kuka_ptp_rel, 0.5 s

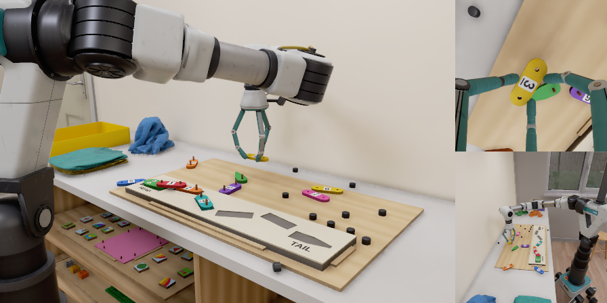R joints 69 55 -61 76 -105 96 50, 596 -371 79, 0 0 -100, -84 55 0, 42, tips 0 -27 199, 23 14 199, -24 14 199. Torso joints 339. Base. Camera -555 -499 409, 95 17 -26, 17 -98 -2

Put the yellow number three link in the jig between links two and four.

PTP_REL {A1 -2.02, A2 4.99, A3 -1.23, A4 13.30, A5 2.62, A6 -1.17, A7 -29.11}
GRIP(27.2)
SET_index({index_x 1.2, index_y -1.1, index_z 0.6})
